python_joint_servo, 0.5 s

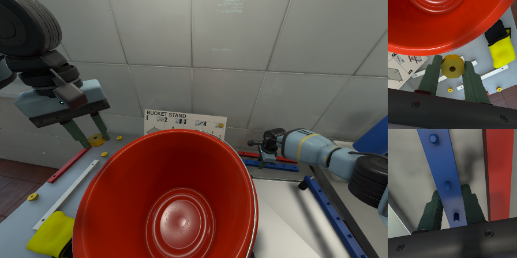R joints 95 37 -97 54 -91 67 -62, 599 -362 12, 0 0 -100, 99 -16 0, 28. L joints 137 52 -86 116 115 -104 105, 394 230 406, 0 0 -100, -60 80 0, 31. Torso joints 444. Base. Head 0 40. Camera 177 0 616, 77 0 -64, 0 -100 0
right.servo_j([1.652, 0.637, -1.700, 0.948, -1.594, 1.176, -1.082])
right.gripper.move(0.028)
left.servo_j([2.395, 0.899, -1.498, 2.030, 2.004, -1.810, 1.834])
left.gripper.move(0.031)
torso.move(0.444)
base.move(0.000, 0.000, 0.000)
head.move(0.001, 0.697)

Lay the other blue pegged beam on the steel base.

right.servo_j([1.790, 0.735, -1.693, 1.136, -1.589, 1.306, -0.803])
right.gripper.move(0.018)
left.gripper.move(0.021)
